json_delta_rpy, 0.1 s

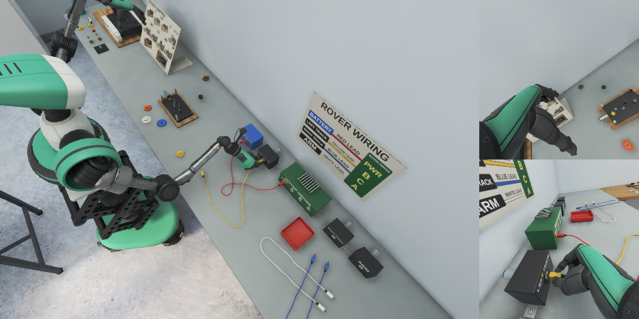R 671 -402 848, 69 -12 -72, -18 -98 0, 0, tips 14 37 124, 16 58 126, 7 44 64, -11 43 57, -22 42 52. L 476 359 1234, 0 0 -100, -100 0 0, 96, tips 15 12 123, 21 -106 124, 4 -106 125, -13 -107 122, -28 -104 102. Base. Camera 195 -823 1911, 32 39 -86, 80 -60 3

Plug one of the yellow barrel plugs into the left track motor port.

{"right": {"position": {"x": 1.6, "y": 1.4, "z": -0.2}, "rotation": {"roll": 0.1, "pitch": 0.0, "yaw": -0.2}}}
